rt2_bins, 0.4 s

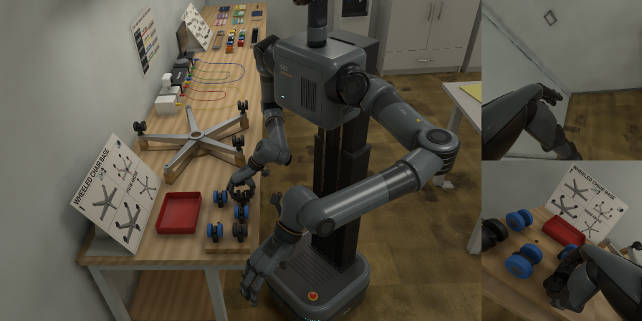R 339 -87 42, 3 6 -100, 76 -65 -1, 45, tips 16 16 123, 26 77 125, 6 78 125, -13 40 63. L 594 379 245, 0 0 -100, -100 0 0, 96, tips 17 13 122, 29 -106 123, 6 -107 125, -18 -107 121. Base. Camera 916 840 1032, -43 -68 -60, -80 59 -9

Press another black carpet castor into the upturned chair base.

0 127 127 151 128 128 128 175 128 128 128 128 128 128 128 128 128 128 128 126 128 128 128 128 128 128 0 128 128 128 128 128 128 128 128 128 128 128 128 128 128 128
